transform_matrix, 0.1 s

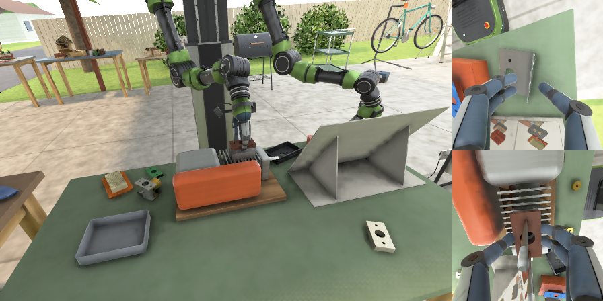R 584 -4 165, 0 0 -100, -100 0 0, 39, tips 0 -28 145, 12 28 146, -12 27 147. L 480 545 47, -8 -22 -97, 31 92 -24, 35, tips 0 27 145, 12 -25 147, -12 -26 147. Base. Camera 1222 -173 532, -84 15 -52, 21 98 -6
right matrix: -0.001 -1.000 -0.002 0.584 -1.000 0.001 -0.005 -0.004 0.005 0.002 -1.000 0.165; gripper: 0.039; thumb: 0.000 -0.028 0.145; index: 0.012 0.028 0.146; middle: -0.012 0.027 0.147
left matrix: -0.947 0.313 -0.077 0.480 0.323 0.919 -0.225 0.545 0.001 -0.238 -0.971 0.047; gripper: 0.035; thumb: 0.000 0.027 0.145; index: 0.012 -0.025 0.147; middle: -0.012 -0.026 0.147
base: 0.000 0.000 0.000

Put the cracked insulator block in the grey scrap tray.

right matrix: 0.000 -1.000 -0.002 0.584 -1.000 0.000 -0.004 -0.003 0.004 0.002 -1.000 0.208; gripper: 0.024; thumb: 0.000 -0.012 0.140; index: 0.012 0.015 0.143; middle: -0.012 0.014 0.143
left matrix: -0.947 0.313 -0.078 0.477 0.323 0.919 -0.225 0.547 0.001 -0.238 -0.971 0.089; gripper: 0.053; thumb: 0.000 0.036 0.145; index: 0.012 -0.035 0.147; middle: -0.012 -0.035 0.146
